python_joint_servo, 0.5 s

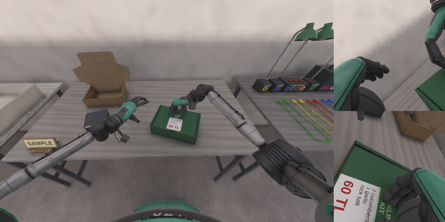R joints 45 21 -40 74 63 -68 -34, 552 -61 880, -5 3 -100, 47 88 0, 29, tips 15 25 124, 21 69 125, 4 69 126, -12 69 121, -27 72 109. L joints 18 52 -41 107 139 5 -91, 532 130 933, 60 -39 -70, -59 39 -71, 96, tips 15 13 123, 21 -106 124, 4 -106 125, -12 -107 121, -28 -105 102. Torso joints 320. Base. Head 0 43. Camera 106 1 1377, 69 0 -72, 0 -100 0
right.servo_j([0.791, 0.372, -0.703, 1.297, 1.108, -1.195, -0.601])
right.gripper.move(0.029)
right.move_thumb(0.015, 0.025, 0.124)
right.move_index(0.021, 0.069, 0.125)
right.move_middle(0.004, 0.069, 0.126)
right.move_ring(-0.012, 0.069, 0.121)
right.move_little(-0.027, 0.072, 0.109)
left.servo_j([0.306, 0.909, -0.717, 1.859, 2.432, 0.085, -1.582])
left.gripper.move(0.096)
left.move_thumb(0.015, 0.013, 0.123)
left.move_index(0.021, -0.106, 0.124)
left.move_middle(0.004, -0.106, 0.125)
left.move_ring(-0.012, -0.107, 0.121)
left.move_little(-0.028, -0.105, 0.102)
torso.move(0.320)
base.move(0.000, 0.000, 0.000)
head.move(0.000, 0.750)

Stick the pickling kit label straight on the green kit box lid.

right.servo_j([0.644, 0.661, -0.592, 1.698, 1.159, -1.262, -0.531])
right.gripper.move(0.090)
right.move_thumb(0.015, -0.008, 0.125)
right.move_index(0.021, 0.101, 0.125)
right.move_middle(0.004, 0.102, 0.125)
right.move_ring(-0.012, 0.099, 0.121)
right.move_little(-0.027, 0.101, 0.104)
left.servo_j([0.307, 0.909, -0.718, 1.857, 2.432, 0.085, -1.582])
left.move_index(0.021, -0.105, 0.124)
left.move_ring(-0.012, -0.106, 0.121)
